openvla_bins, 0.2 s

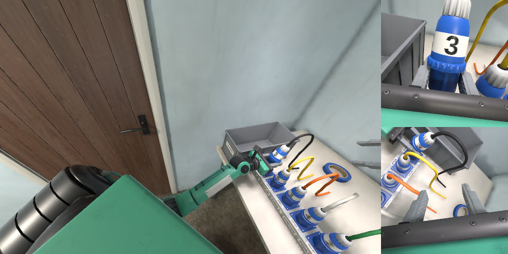R 547 84 405, -9 17 98, 46 -87 19, 60. L 429 165 641, 97 -7 24, 22 64 -74, 42. Base. Camera 1491, 0 -76 -65

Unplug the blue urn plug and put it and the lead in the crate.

128 128 128 128 128 128 138 127 127 127 128 128 128 82 128 128 128
